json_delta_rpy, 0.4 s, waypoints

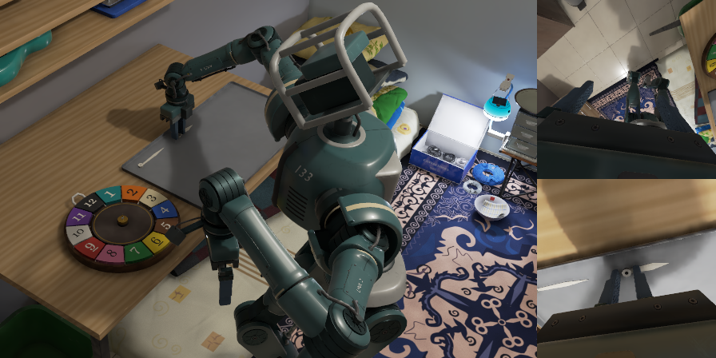R 300 -653 19, -1 -1 -100, -70 -71 1, 24. L 329 259 387, 0 0 -100, 0 -100 0, 110. Base. Camera 495 1154 1412, -20 -73 -65, -98 21 6

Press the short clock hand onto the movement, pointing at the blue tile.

{"right": {"position": {"x": 0.6, "y": 0.1, "z": -0.8}}, "base": {"forward": 0.0, "left": -0.1, "turn_left": 0.0}}
